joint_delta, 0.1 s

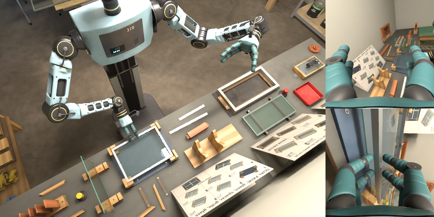R joints 43 43 -113 111 -30 -76 116, 394 -150 70, 83 0 -55, 55 1 83, 16, tips 18 -19 132, 19 13 129, -19 12 128, -19 -19 132. L joints 19 35 36 95 -70 98 -153, 467 362 495, 47 -88 -7, -87 -44 -23, 112, tips 19 66 131, 19 -66 131, -19 -66 131, -19 66 131. Torso joints 902. Base. Camera 789 -185 1210, -37 21 -90, 50 87 0

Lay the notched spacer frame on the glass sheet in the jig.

R504503502504511506495505t500498499i500503501m500502502r500498499 B500500500
